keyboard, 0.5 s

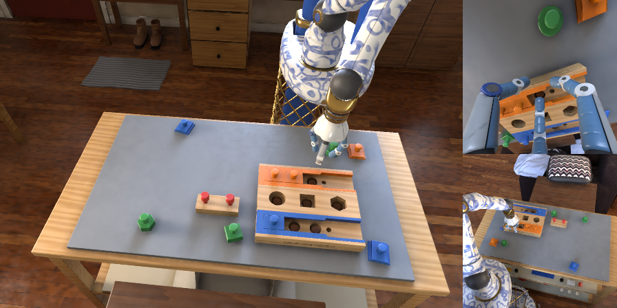R 274 740 641, -1 100 -1, 55 0 -84, 38, tips 0 -27 146, 23 13 147, -23 13 146. Base. Camera 843, 0 76 65, 100 -1 0

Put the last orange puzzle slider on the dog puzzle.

> d58 f6 w34 q20
